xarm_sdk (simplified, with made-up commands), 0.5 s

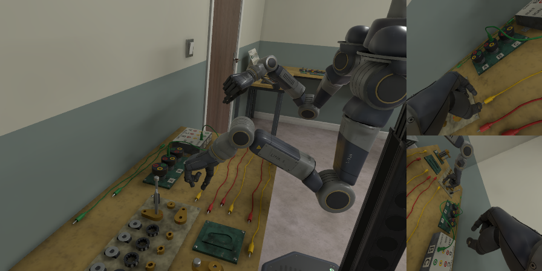R 509 -106 1033, 57 18 -80, 14 94 32, 8, tips 15 31 124, 16 63 125, 6 43 74, -10 41 66, -21 39 60. L 489 258 861, 1 0 -100, -100 -1 -1, 9, tips 15 -30 125, 15 -64 125, 7 -44 74, -10 -41 65, -21 -39 60. Base. Camera 268 914 1333, 28 -87 -40, -94 -33 6
right.set_servo_cartesian([509.1, -105.7, 1033.3, 158.6, 30.3, 160.2])
right.set_gripper_position(68)
right.move_thumb(15.4, 30.6, 124.3)
right.move_index(15.5, 63.5, 125.2)
right.move_middle(6.2, 43.3, 74.0)
right.move_ring(-9.5, 40.7, 66.2)
right.move_little(-21.3, 38.6, 59.9)
left.set_servo_cartesian([488.9, 257.7, 861.2, -179.2, 0.0, -89.3])
left.set_gripper_position(81)
left.move_thumb(15.4, -29.7, 124.6)
left.move_index(15.1, -64.0, 125.4)
left.move_middle(6.6, -43.8, 74.1)
left.move_ring(-10.2, -40.7, 65.3)
left.move_little(-21.2, -38.6, 59.8)
base.move(0.0, 0.0, 0.0)

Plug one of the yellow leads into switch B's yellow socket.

right.set_servo_cartesian([508.4, -104.8, 1034.1, 158.5, 30.3, 160.2])
right.set_gripper_position(64)
right.move_thumb(15.2, 30.8, 124.3)
right.move_index(15.9, 63.1, 125.6)
right.move_middle(6.3, 43.3, 74.0)
right.move_ring(-9.6, 40.8, 65.3)
right.move_little(-21.1, 38.6, 59.9)
left.set_servo_cartesian([489.0, 257.3, 858.6, -179.1, 0.1, -89.4])
left.move_thumb(15.6, -29.4, 124.7)
left.move_index(14.9, -63.8, 125.4)
left.move_middle(6.6, -43.8, 73.9)
left.move_ring(-10.2, -40.7, 65.5)
left.move_little(-20.7, -38.7, 59.8)
base.move(0.0, 0.1, 0.0)
